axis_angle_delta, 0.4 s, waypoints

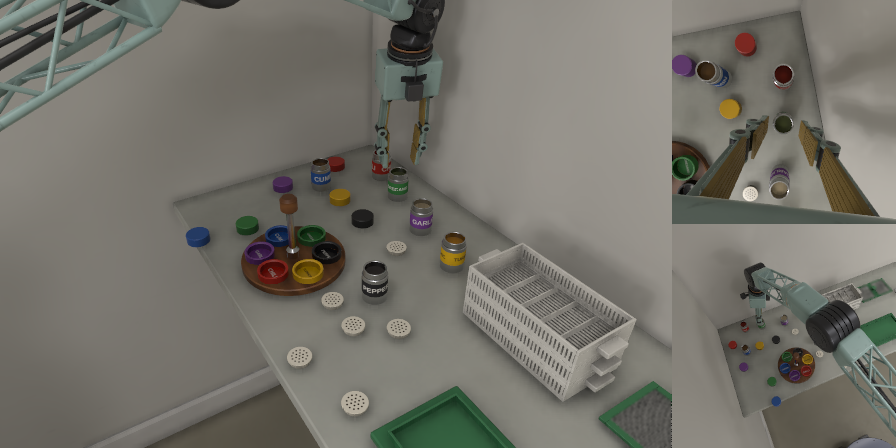R 1080 316 117, 5 13 -99, 94 -34 0, 60. Camera 406 -578 694, 40 72 -57, 86 -50 -3

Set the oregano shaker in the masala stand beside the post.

position: -0.1 -0.1 -2.7; rotation: 0.22 -0.97 -0.08 0.3
